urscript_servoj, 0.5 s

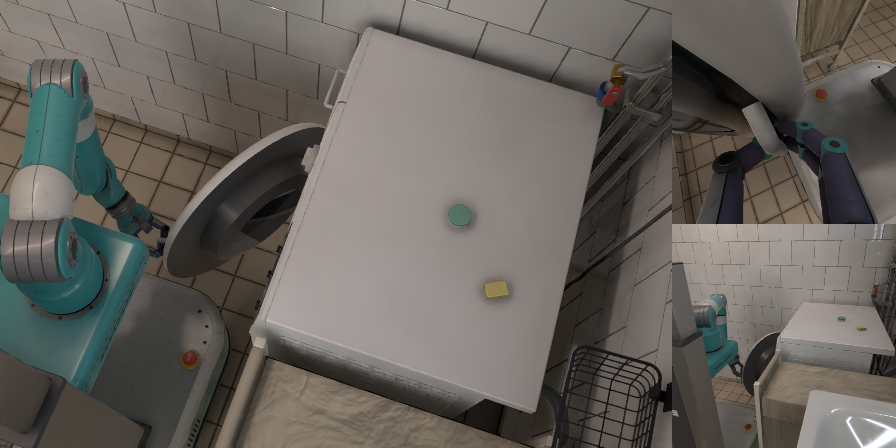R joints -20 85 113 122 -38 124, 236 -57 484, -26 -63 -73, -93 37 0, 0, tips 0 -8 121, 10 1 120, -10 4 122. Torso joints 405. Camera -184 -498 2067, 36 6 -93, 31 -95 6
servoj([-0.3493, 1.4817, 1.9722, 2.1344, -0.6678, 2.1703])
rq_move(255)
set_thumb([0.000, -0.008, 0.121])
set_index([0.010, 0.001, 0.120])
set_middle([-0.010, 0.004, 0.122])
set_torso([0.405])

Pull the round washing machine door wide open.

servoj([-0.5349, 1.4764, 1.6413, 2.6200, -0.8855, 2.0362])
set_thumb([0.000, 0.013, 0.107])
set_index([0.010, -0.013, 0.112])
set_middle([-0.010, -0.012, 0.112])
